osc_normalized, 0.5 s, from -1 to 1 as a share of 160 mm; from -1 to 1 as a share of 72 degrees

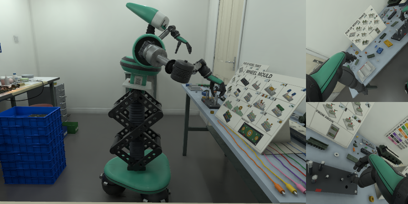R 490 -171 879, 9 -1 -100, 96 -25 9, 20, tips 15 30 124, 24 64 125, 6 65 125, -10 42 64, -22 40 59. L 337 350 1126, 1 0 -100, -97 26 -1, 96, tips 15 12 123, 21 -106 124, 4 -106 125, -13 -107 122, -28 -104 102. Base. Camera 65 -1418 1164, 1 97 -26, 100 -1 2

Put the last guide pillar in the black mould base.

[0.395, -0.106, 0.174, 0.000, -0.002, -0.127, 0.56, 0.000, 0.000, 0.000, 0.000, 0.000, 0.000, 0.000, 0.000, 0.000, 0.000, -0.006, 0.002, 0.006, -0.006, 0.004, 0.000, 0.000, 0.000, 0.000, 0.000, 0.000, -1.00, 0.000, 0.000, 0.000, 0.000, 0.000, 0.000, 0.000, 0.000, 0.000, 0.000, 0.000, 0.000, 0.000, 0.000, 0.000, 0.000, 0.000, 0.000]
